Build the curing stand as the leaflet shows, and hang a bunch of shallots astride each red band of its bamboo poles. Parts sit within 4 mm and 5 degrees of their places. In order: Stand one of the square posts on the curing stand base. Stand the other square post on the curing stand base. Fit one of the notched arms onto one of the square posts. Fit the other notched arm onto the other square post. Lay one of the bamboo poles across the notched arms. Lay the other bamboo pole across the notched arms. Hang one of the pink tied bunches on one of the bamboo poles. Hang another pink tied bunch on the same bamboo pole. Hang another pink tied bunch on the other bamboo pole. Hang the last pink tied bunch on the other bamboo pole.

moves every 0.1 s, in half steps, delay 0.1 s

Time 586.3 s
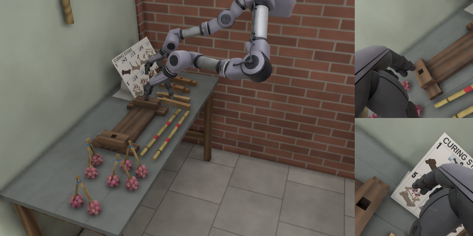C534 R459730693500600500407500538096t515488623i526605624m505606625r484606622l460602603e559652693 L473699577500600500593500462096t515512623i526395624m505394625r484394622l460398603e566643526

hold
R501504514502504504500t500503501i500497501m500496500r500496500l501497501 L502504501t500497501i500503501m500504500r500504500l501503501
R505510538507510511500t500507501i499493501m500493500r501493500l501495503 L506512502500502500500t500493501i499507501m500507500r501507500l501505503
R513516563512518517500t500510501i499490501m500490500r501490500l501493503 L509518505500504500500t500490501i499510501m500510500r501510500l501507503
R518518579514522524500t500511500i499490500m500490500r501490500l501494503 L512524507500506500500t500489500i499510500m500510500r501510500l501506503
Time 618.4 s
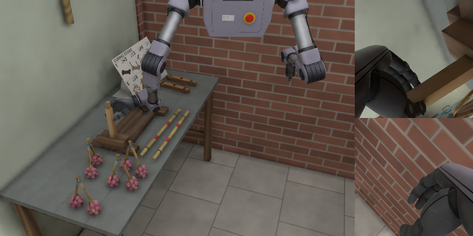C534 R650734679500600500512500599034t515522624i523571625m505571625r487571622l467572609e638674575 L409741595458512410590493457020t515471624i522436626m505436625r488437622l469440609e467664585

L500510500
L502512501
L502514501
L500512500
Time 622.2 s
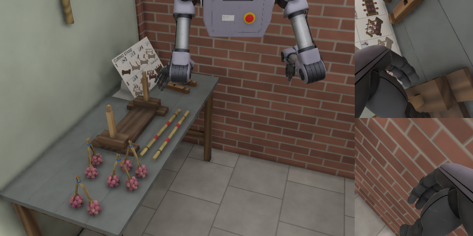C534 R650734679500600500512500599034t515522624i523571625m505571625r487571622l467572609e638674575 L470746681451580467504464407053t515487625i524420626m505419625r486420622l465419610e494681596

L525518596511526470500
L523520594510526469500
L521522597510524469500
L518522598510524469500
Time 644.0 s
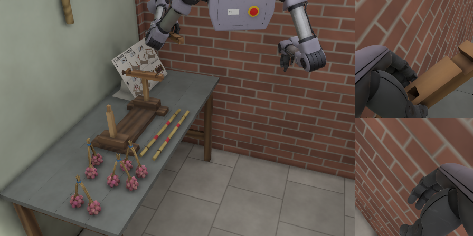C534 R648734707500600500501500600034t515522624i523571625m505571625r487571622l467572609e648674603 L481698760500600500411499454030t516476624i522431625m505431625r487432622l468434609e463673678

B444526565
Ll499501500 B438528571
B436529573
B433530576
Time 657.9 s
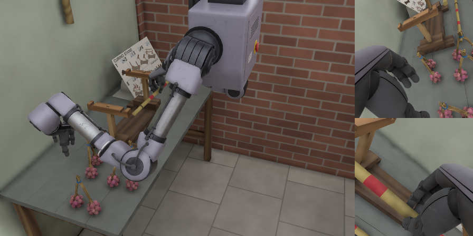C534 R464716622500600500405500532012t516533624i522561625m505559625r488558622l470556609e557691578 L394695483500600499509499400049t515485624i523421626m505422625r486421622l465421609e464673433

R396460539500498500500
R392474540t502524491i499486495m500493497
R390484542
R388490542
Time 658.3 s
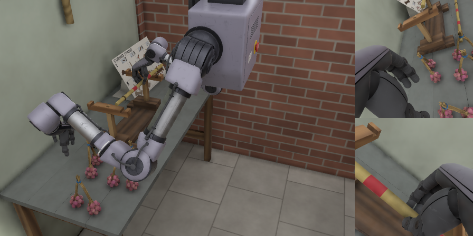C534 R439708631501600499405501532012t516533624i522561625m505559625r488557622l470556609e527688586 L394695483500600499509499400049t515485624i523421626m505422625r486421622l465421609e464673433

R392494540
R392498540
R397500537
R409500532
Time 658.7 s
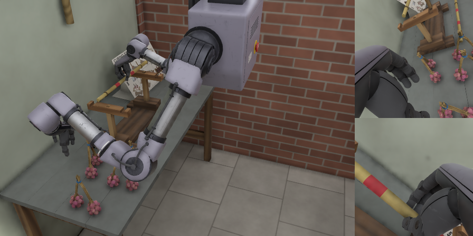C534 R418707639501600499405501532012t516533624i522561625m505559625r488557622l470556609e507678592 L394695483500600499509499400049t515485624i523421626m505422625r486421622l465421609e464673433

R430500525
R451502519
R474502510
R492502504
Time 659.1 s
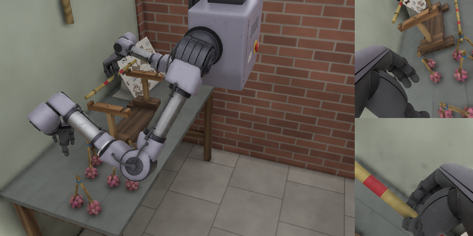C534 R406707643501600499405501532012t516533624i522561625m505559625r488557622l470556609e497671595 L394695483500600499509499400049t515485624i523421626m505422625r486421622l465421609e464673433

hold
R502500501502498501500
hold
hold
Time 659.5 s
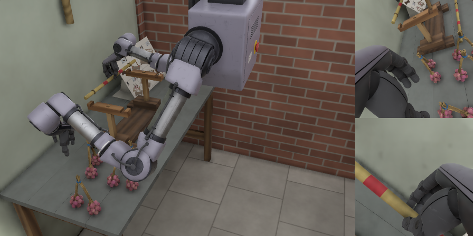C534 R406707643500600500405500531012t516533624i522561625m505559625r488557622l470556609e497671595 L394695483500600499509499400049t515485624i523421626m505422625r486421622l465421609e464673433

R500518500500498500500
R500536500500494500500
R500548500500492500500
R500546500
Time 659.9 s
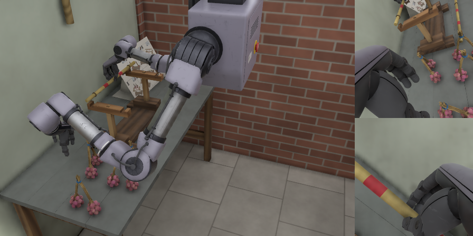C534 R406712643500600500404500528012t516533624i522561625m505559625r488557622l470556609e497671595 L394695483500600499509499400049t515485624i523421626m505422625r486421622l465421609e464673433

R499540502500498500500
R497534500
R493524502
R493516502
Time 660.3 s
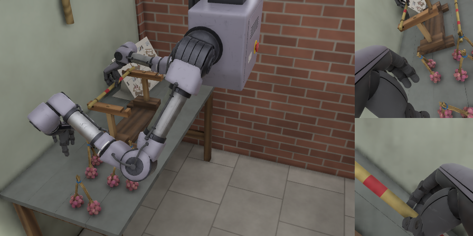C534 R406720644500600500404500527012t516533624i522561625m505559625r488557622l470556609e497671595 L394695483500600499509499400049t515485624i523421626m505422625r486421622l465421609e464673433

R495508503
hold
Rt501523491r500495498
hold
R501502498t501518494i499489497m500495498r500496498
Rt500506498i500496499m500498499r500499500
Rt500499500i500501500m500501500r500501500
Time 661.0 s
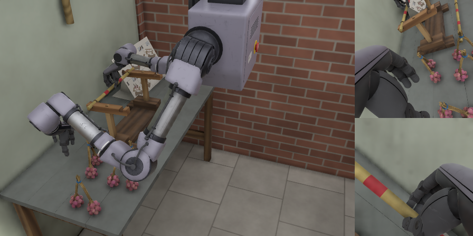C534 R405721644500600500404500527012t515533624i522561626m505559625r488557622l470556609e496670595 L394695483500600499509499400049t515485624i523421626m505422625r486421622l465421609e464673433

R500504500l500501500
Ri500501500m500501500r500501500l500502500
Rt500499500i500501500m500501500r500501500
R500494500t500497500i500503500m500503500r500503500l499504500
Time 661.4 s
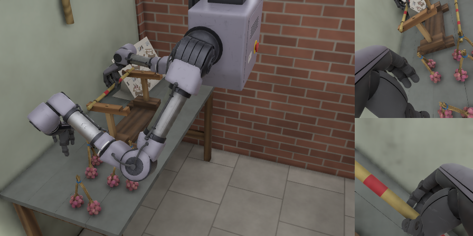C534 R405722644500600500404500527016t516531624i522563626m505561626r488559622l470557609e496670595 L394695483500600499509499400049t515485624i523421626m505422625r486421622l465421609e464673433

R503468500t500493500i501506500m500507500r499508500l498508500
R511442496t500492500i501508500m500509500r499511499l497513500
R541446485500502500500l498511500
R574474473500506500500r500505500
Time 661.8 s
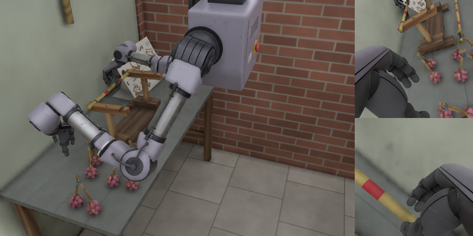C534 R406716644500600500404500527029t515524624i522569626m505568626r487567622l468566610e497671595 L394695483500600499509499400049t515485624i523421626m505422625r486421622l465421609e464673433

R593518465498508499500
R592552467498506499500t500500501
R588572469498504499500
R585578469498504499500t500501500
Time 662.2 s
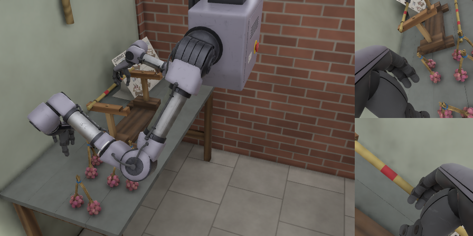C534 R422717638500600500405500531035t515522624i523572626m505571626r487571622l467572609e513682589 L394695483500600499509499400049t515485624i523421626m505422625r486421622l465421609e464673433

R584580471
R582582469500502500500
R581582471500504500500
R579582470
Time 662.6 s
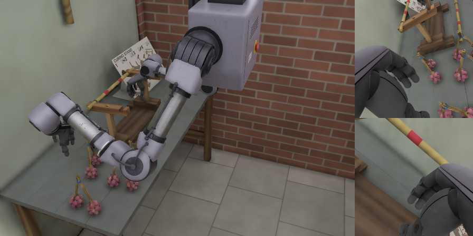C534 R442735631500600500406500533034t515523624i523572626m505571626r487571622l467572609e536690581 L394695483500600499509499400049t515485624i523421626m505422625r486421622l465421609e464673433

R577580473500504500500
R577580473
R573576474500502500500
R563564477500502500500
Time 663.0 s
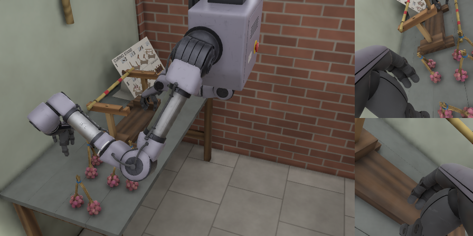C534 R456750626500600500406500535034t515523624i523572626m505571626r487571622l467572609e547691576 L394695483500600499509499400049t515485624i523421626m505422625r486421622l465421609e464673433

R548550483
R536538488
R518520494
hold
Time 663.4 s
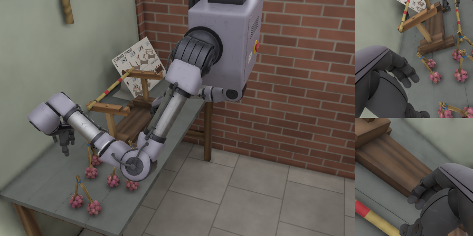C534 R467761622500600500407500536034t515523624i523572626m505571626r487571622l467572609e556691573 L394695483500600499509499400049t515485624i523421626m505422625r486421622l465421609e464673433

hold
hold
R500528500500502500500
R500554500
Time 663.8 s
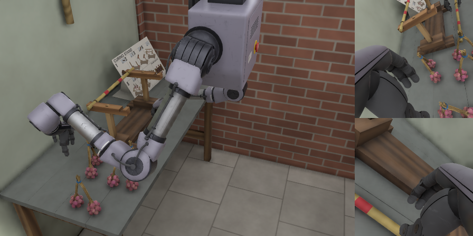C534 R467762622500600500407500536034t515523624i523572626m505571626r487571622l467572609e555691573 L394695483500600499509499400049t515485624i523421626m505422625r486421622l465421609e464673433

R500568500499502502500
R500568500
R500560500
R500544500
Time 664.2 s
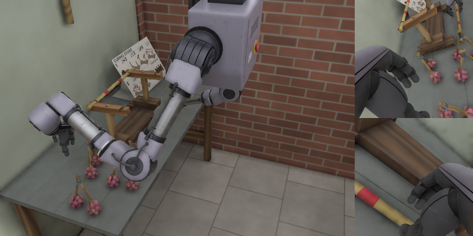C534 R467776622500600499407500537034t515523624i523572626m505571626r487571622l467572609e550691574 L394695483500600499509499400049t515485624i523421626m505422625r486421622l465421609e464673433

R500524500
hold
hold
hold
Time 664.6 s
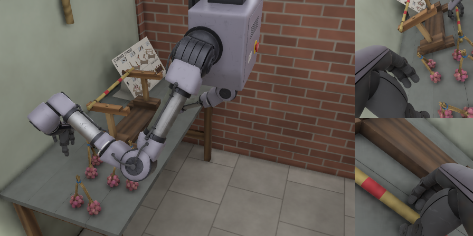C534 R467780621500600500407500537034t515523624i523572626m505571626r487571622l467572609e548691575 L394695483500600499509499400049t515485624i523421626m505422625r486421622l465421609e464673433

Rt500503500i500495500m500496500r500496500l501497500
Rt500507500i499491500m500492500r501492500l501493500
Rt500510500i499489500m500490500r501490500l502491500
Rt500511500i499493499m500494499r501494500l502490500
Rt500504500i499493499m500494499r501494500l501495500
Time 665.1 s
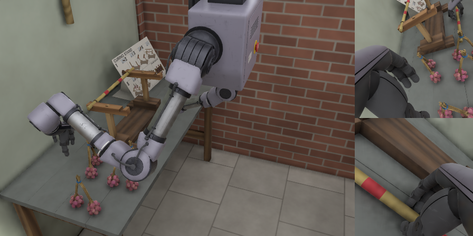C534 R467780621500600500407500537020t515529624i522564626m505564626r488564622l468565609e548691575 L394695483500600499509499400049t515485624i523421626m505422625r486421622l465421609e464673433

Rt500503498m500498499r501493500l501495500
Rt501514495i499490497m500496499l501496500
Rt503526489i499486494m500495497r500495498
R500484500t503529488i499485494m500494497r500494498
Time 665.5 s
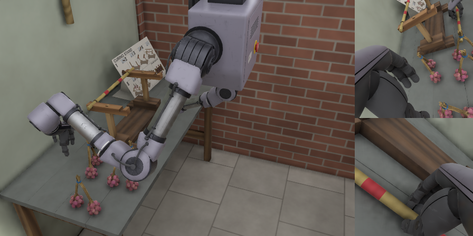C534 R467780621500600500407500537014t515531624i522559626m505559625r488558623l470557610e548691575 L394695483500600499509499400049t515485624i523421626m505422625r486421622l465421609e464673433

R500458500i499484494m500493498l500499500
R499428502r500495498l500498500
R496406502i499483493r500494497
R493394502t503527489m500493497
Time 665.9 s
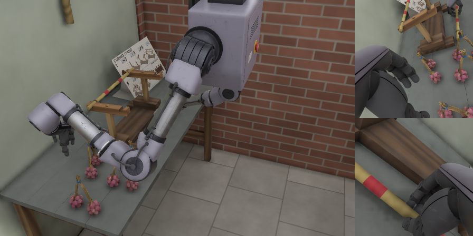C534 R467772621500600500407500537012t516533624i522560626m505559625r488557623l470556610e552691574 L394695483500600499509499400049t515485624i523421626m505422625r486421622l465421609e464673433

R493392502498498499500t503526490
R493392502t502525490i499484494m500494497r500496498
R490388502
R490392502500498500500t502524491i499485495m500495498
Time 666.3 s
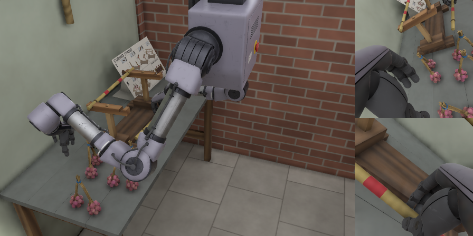C534 R466750622500600500407500537012t516532624i522560626m505559625r488557622l470555609e558691573 L394695483500600499509499400049t515485624i523421626m505422625r486421622l465421609e464673433

R490388502
R489390504
R486390504498498499500
R472394508t502522492r500497499
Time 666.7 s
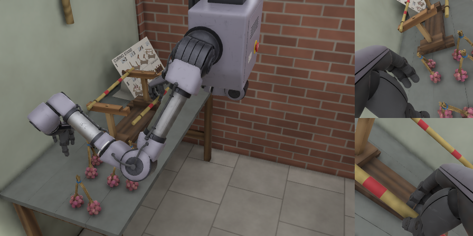C534 R464725622500600500407500536012t516532624i522560626m505559625r488557622l470555609e556691577 L394695483500600499509499400049t515485624i523421626m505422625r486421622l465421609e464673433

R456404513500496500500i499486494m500495498
R439426517500494500500t501521493i499486495
R429458520
R431482518498496499500t502522492
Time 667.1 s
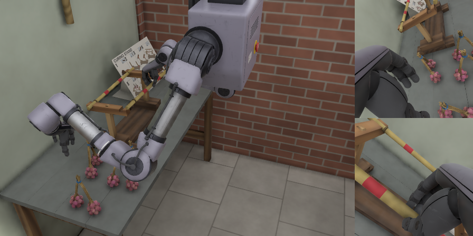C534 R456709625500600500406500533013t516532624i522560626m505559625r488558622l470555609e545691581 L394695483500600499509499400049t515485624i523421626m505422625r486421622l465421609e464673433

R445496514
R464498509500498500500
R485500506
R496500502
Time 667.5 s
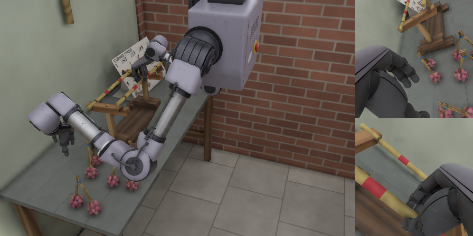C534 R445706628501600499405501532013t515532624i522560626m505559625r488558622l470555609e532689584 L394695483500600499509499400049t515485624i523421626m505422625r486421622l465421609e464673433

hold
hold
R500516500499498502500
R500534500497496503500
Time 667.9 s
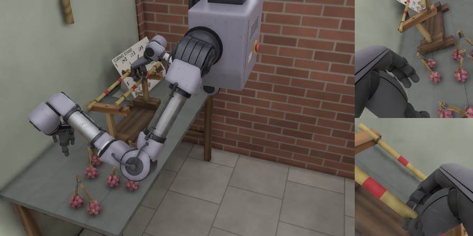C534 R444706628500600499405500531013t515532624i522560626m505559625r488558622l470555609e531689584 L394695483500600499509499400049t515485624i523421626m505422625r486421622l465421609e464673433

R502546501499496502500
R500546500499496502500
R500540500
R501532498
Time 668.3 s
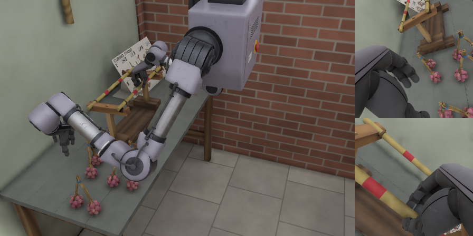C534 R444715628499600498404500529013t515532624i522560626m505559625r488558622l470555609e534690584 L394695483500600499509499400049t515485624i523421626m505422625r486421622l465421609e464673433

R505526497
R508518496
R507510498
hold
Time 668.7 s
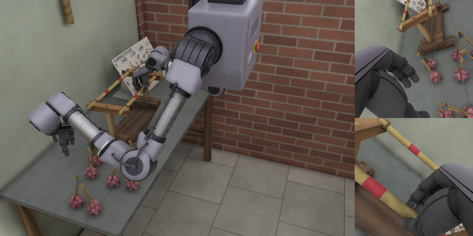C534 R445720627499600498404499529013t515532624i522560626m505559625r488558622l470555609e537690583 L394695483500600499509499400049t515485624i523421626m505422625r486421622l465421609e464673433

hold
hold
R500502500t502520493i499487495m500496498 L499526507500494500500t500498500i500502499r500501500l500501500
R500504500t501509497i500494498m500498499r500498499 L496552515500488500500t500495500i500505499m500504500r500504500l501504500
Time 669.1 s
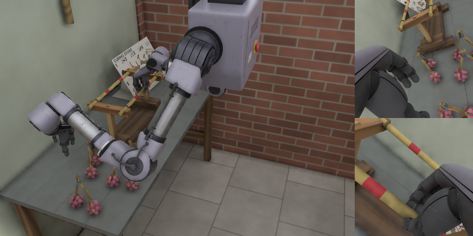C534 R445720627499600498404499529013t515532624i522560626m505559625r488558622l470555609e537690583 L393697483500600499510499401048t515485624i523422626m505422625r486421622l465421609e465673434

Rt500499500i500501500m500501500r500501500 L495580525500482500500t500494500i500505500r500505500l501505500
R500502500l500501500 L493586528502480501500i500504500m500504500r500505500l501505500
Ri500501500m500501500 L494588526502480501500t500499500i500499500m500500501r500504500
R500496500t500500499i500501500m500501500r500502500l500502500 L495576522500482503500t501492499i500503500m500502500
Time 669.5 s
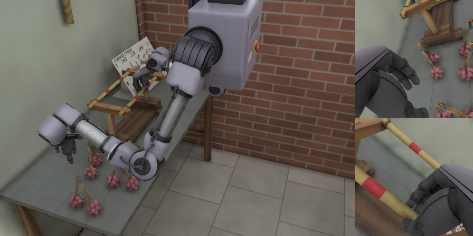C534 R445721627499600498404499529016t515529624i522561626m505560625r488558622l470555609e537690583 L392711488501600500521499402038t515479624i523427625m505426625r487427622l466427609e469679441

R500472500498500499500t500499500i500502500m500502500r500503500l499503500 L496560517499484502500t501500500i500501500m500501500
R502444504500500497500t500495500i501506500m500506500r499506500l499505500 L496544515499488502500t500498500m500502500
R513422516t500493500i501508499m500508500r499508500l499507500 L496522507t500491498i500505499m500504499
R527414524t500496500r499508500l498511500 L499508502t499500500i500500501m500501500
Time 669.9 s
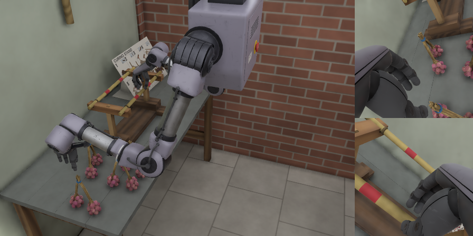C534 R446713628500600498404500529023t515527624i522566626m505564625r488563622l469559609e536690584 L391723491500600499531499405034t515476624i523428625m505427625r487429622l467428609e474683449

R536420532i500503499l498509500 Lt500503500m500501500
R536436532l499506500 Lt500506501i500498500
R530452527i500499500
R523466522l500501500
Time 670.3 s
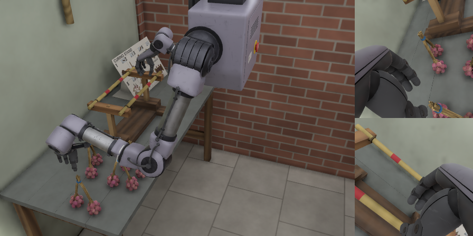C534 R453698634500600498404500529031t515524624i523570625m505569625r487570622l467569610e540687597 L391723491500600499531499405033t515477624i523429625m505429625r487429622l467428609e474683449

R512482510 L500500500
R505492504
hold
hold
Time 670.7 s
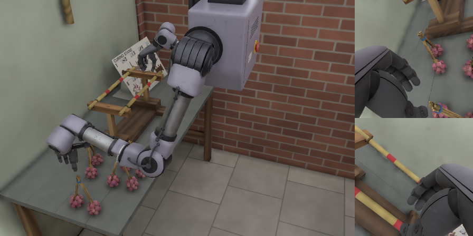C534 R455695636500600498404501529030t515524624i522569625m505569625r487570622l467570610e544685604 L391723491500600499531499405034t515477624i523429625m505429625r487429622l467428609e474683449

hold
hold
L499500502
hold
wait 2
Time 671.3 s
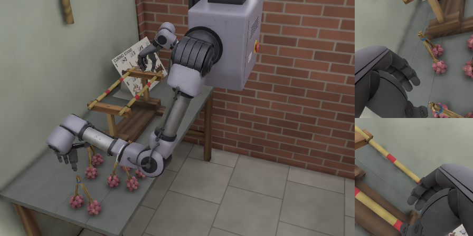C534 R455695636500600498404501529030t515524624i522569625m505569625r487570622l467570610e544685604 L391723491500600499531499405034t515477624i523429625m505429625r487429622l467428609e474683449

L500528500503500500500
L501556498
L504572498
L501570498
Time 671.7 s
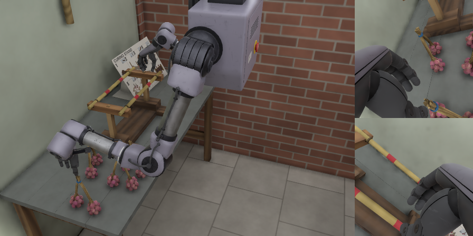C534 R455695636500600498404501529030t515524624i522569625m505569625r487570622l467570610e544685604 L391731491500600500531500405034t515477624i523428625m505429625r487429622l467428609e474684450

L500558500
L500546500
L500524500
hold
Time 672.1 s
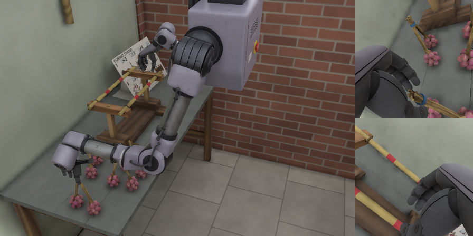C534 R455695636500600498404501529030t515524624i522569625m505569625r487570622l467570610e544685604 L392742491500600501531500405034t515477624i523428625m505429625r487429622l467428609e475685453

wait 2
Lt500499500m500501500r500502500l500502500
Lt500496500i500504500m500505500r500505500l501505500
Lr500505500
Lt500496500m500505500r500505500l501505500
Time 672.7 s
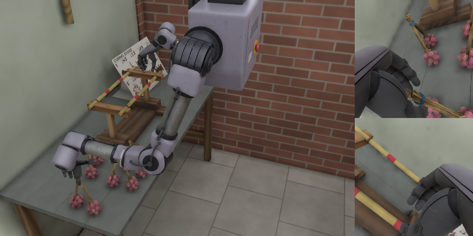C534 R455695636500600498404501529030t515524624i522569625m505569625r487570622l467570610e544685604 L391742491500600500531500405027t515474624i522431625m505433625r487433622l467432609e475685453

Lt500497500i500504500m500505500r500505500l501505500
Lt500497500m500505500r500505500l501505500
Lt500497500i500504500m500505500r500505500l501505500
Lt500496500i500504500m500505500r500505500l501505500
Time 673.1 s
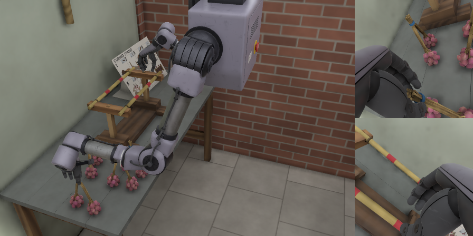C534 R455695636500600498404501529030t515524624i522569625m505569625r487570622l467570610e544685604 L391742491500600500531500405019t515471624i522435625m505439625r488439622l469438609e475685453

Li500504500m500505500r500505500l501505500
Lt500496500i500504500
Lt500501500i500504500m500500499
Li500504500m500500499
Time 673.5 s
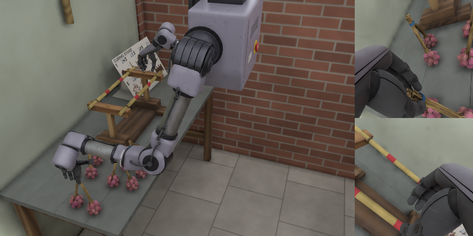C534 R455695636500600498404501529030t515524624i522569625m505569625r487570622l467570610e544685604 L391742491500600500531500405013t515469625i522440625m505442626r488444622l470442609e475685453

Lt500497499i500499500m500502499r500502500l500502500
Lt500490498i500502499m500503500r500503500l501503500
Lt501488497i500503498m500504499
Lt501492498i500503499
L500496500t501492498i500503499m500505498
